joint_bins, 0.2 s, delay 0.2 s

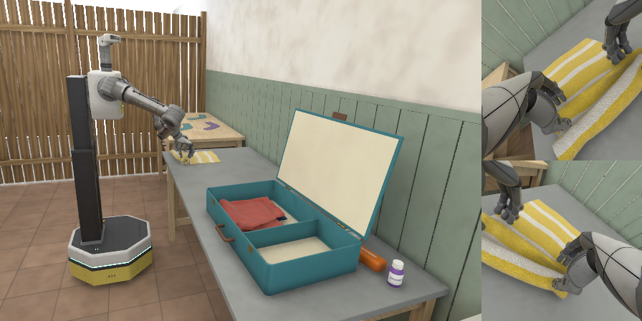R joints 61 45 -104 120 14 -69 110, 516 -82 49, -6 4 -100, 99 11 -5, 37, tips 14 24 134, 25 78 136, 6 77 135, -11 75 132. L joints 48 45 -88 120 13 -74 97, 516 91 47, -7 -5 -100, -100 7 6, 38, tips 14 -24 134, 25 -78 135, 6 -78 135, -11 -76 132. Torso joints 791. Base. Camera 185 -2140 685, 32 90 -30, 95 -32 5

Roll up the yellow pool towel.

120 129 124 131 96 117 136 113 128 128 128 128 128 128 128 128 128 128 128 128 117 128 121 135 92 119 135 115 128 128 128 128 128 128 128 128 128 128 128 128 126 128 128 128
